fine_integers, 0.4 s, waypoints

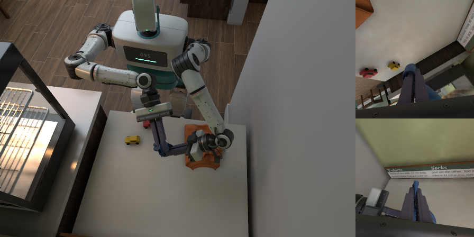R 571 186 1013, 75 39 -53, 22 -90 -37, 6. L 535 193 899, 16 -81 -57, 94 -6 34, 4. Base. Camera 888 299 1829, -49 -9 -87, -21 98 1
57122,18595,101300,-24236,-432,-11944,590,53527,19330,89910,17546,13763,-5322,386,0,0,0

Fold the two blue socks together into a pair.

58129,19027,99554,-24459,-370,-11042,323,53167,19238,89443,17481,13704,-5347,0,-9,11,-3
